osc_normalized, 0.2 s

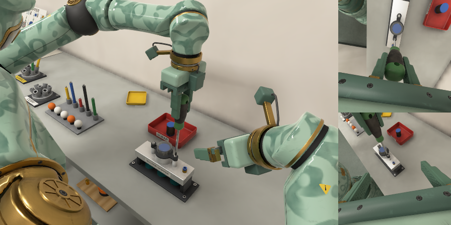R 431 -260 269, 25 71 -66, 94 -33 0, 110. L 446 -111 276, 0 0 -100, 99 14 0, 32. Base. Camera 80 -455 614, 57 60 -57, 75 -66 5

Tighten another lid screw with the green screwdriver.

[0.000, 0.000, 0.000, 0.000, 0.000, 0.000, -1.00, -0.006, 0.000, -0.019, 0.000, 0.000, -0.455, 0.61, 0.000, 0.000, 0.000]
